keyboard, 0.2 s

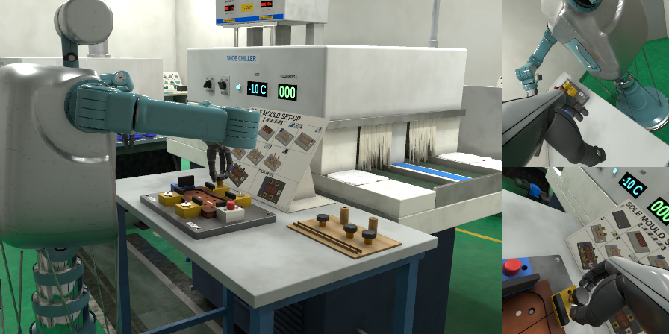R -95 358 1424, 0 100 -1, 47 1 88, 38, tips 15 20 124, 24 73 125, 6 74 125. L -431 289 1634, 0 100 0, -40 0 92, 64, tips 15 -7 124, 21 -87 126, 4 -86 125. Base. Camera 442, 0 23 97, 100 -1 0

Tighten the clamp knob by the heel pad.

R> d1 s1 q20 x1
